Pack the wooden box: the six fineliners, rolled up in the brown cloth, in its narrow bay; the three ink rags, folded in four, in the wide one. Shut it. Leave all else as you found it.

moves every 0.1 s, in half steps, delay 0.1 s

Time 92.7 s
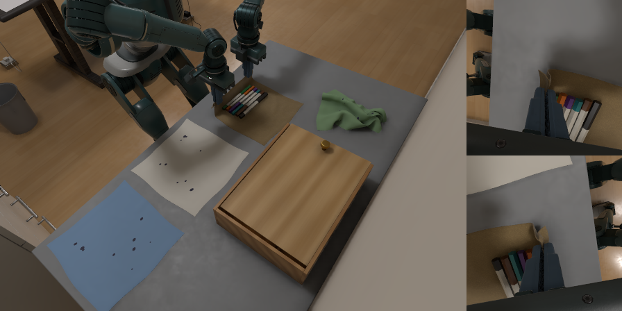C554 R474674434496600504423494564003e417581404 L498673464496600504577505436002e523595530

R514502487505500507500 L515502489505500507500
R516504486504500505500 L516504486505500507500
R516506486505500507500 L516506486504500505500
R516506486505500507500 L516506486504500505500
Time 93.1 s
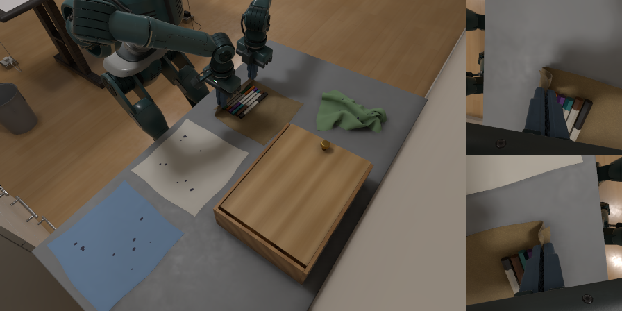C554 R477674431491599508424489564003e419584403 L502673462492599507576511436002e523598528

R516506486504500505500 L515506489505500507500
R514506487504500505500 L514506487505498507500
R514508487504500505500 L515508489504500505500
R514508487504500505500 L515508489503500503500
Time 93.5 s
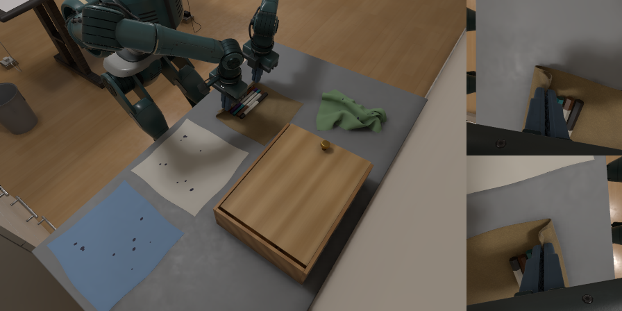C554 R481676428487598511424483563003e422588403 L505675459487599511576517437002e523601524

R511506491 L513506490503500503500
R508504494501500502500 L510506493
R507504495501500502500 L507504495501500502500
hold
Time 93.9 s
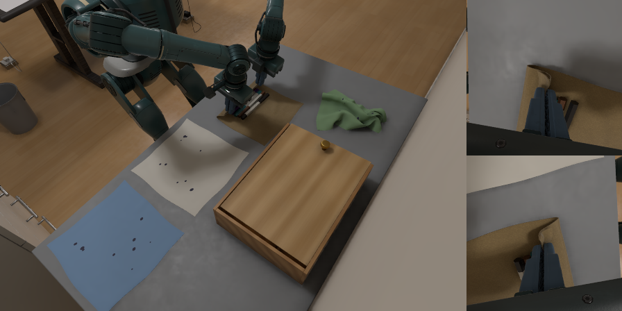C554 R483677426485598514425479563003e425592403 L507676457485598513575520438002e522603522

hold
hold
hold
hold
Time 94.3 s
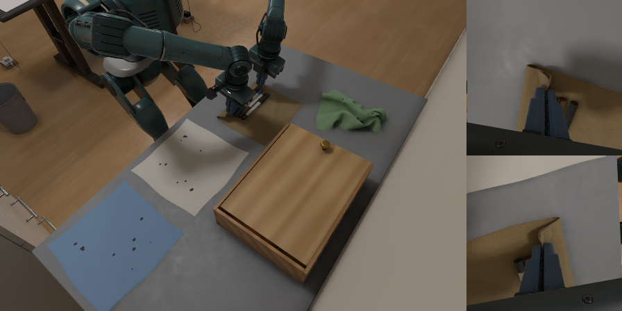C554 R484677426484598514425479563003e425592403 L508676456484598513575521438002e522603521

hold
hold
hold
hold
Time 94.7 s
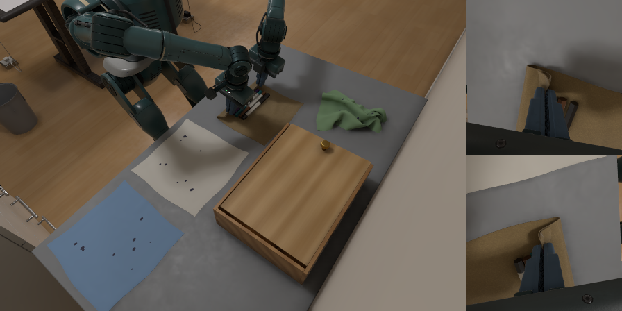C554 R484677426484598514425479563003e425592403 L508676456484598513575521438002e522603521

R503500497501500502500 L503500497
R508502492502500504500 L507502495503500501500
R509502491 L509502491503500503500
R511502491503500503500 L511502491504500505500
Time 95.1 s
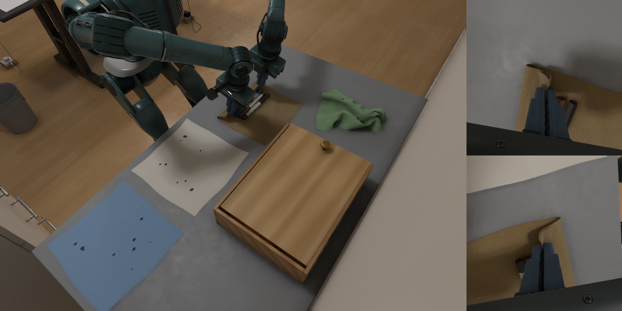C554 R485677425483597514425478563003e426593403 L508676456484598514575521438002e522603521

R511502491503500503500 L511502491
R510504489502500504500 L513502490502500504500
R511502491502500504500 L513502490503500503500
R511502491502500504500 L511502491503500503500
